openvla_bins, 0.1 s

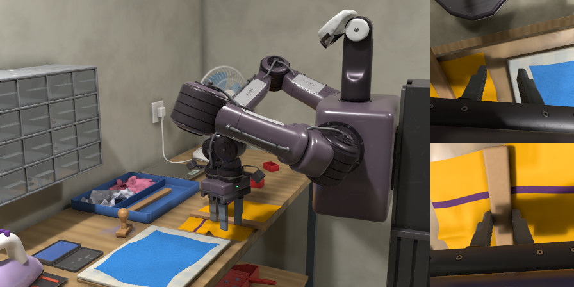R 5 214 1490, 1 97 24, 44 -22 87, 27. L 42 210 1320, 2 97 24, -68 19 -71, 44. Base. Camera 1405, -1 -97 -24

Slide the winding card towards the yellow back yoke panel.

127 129 126 128 128 128 55 128 128 128 128 128 128 101 128 128 128
